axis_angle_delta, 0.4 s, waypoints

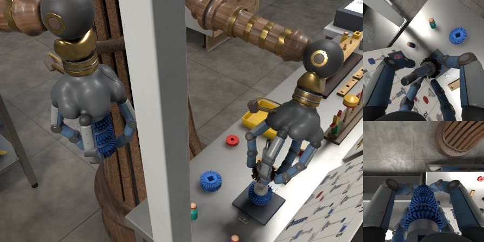R 547 -299 282, 0 0 -100, 38 92 0, 50, tips 0 -33 176, 33 0 176, 0 37 177, -37 0 177. L 678 58 129, 19 -44 -88, -92 -39 -1, 53, tips 0 61 179, 43 0 179, -1 -12 180, -42 0 179. Base. Camera 1134 -376 832, -68 30 -66, 43 90 -3

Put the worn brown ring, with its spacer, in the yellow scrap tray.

right position: 0.1 0.0 0.1; rotation: -0.63 -0.59 -0.51 0.6; gripper: 3.6; thumb: -0.1 2.3 -1.2; index: -3.5 0.3 -2.1; middle: -0.4 -4.3 -2.7; ring: 4.4 0.5 -2.8
left position: 0.2 -0.3 0.5; rotation: 0.92 0.38 -0.01 15.3; gripper: 3.8; thumb: 0.0 -1.0 -0.2; index: 0.0 0.0 0.0; middle: 0.0 1.1 -0.6; ring: 0.0 0.0 0.0
base: 0.0 0.0 0.0
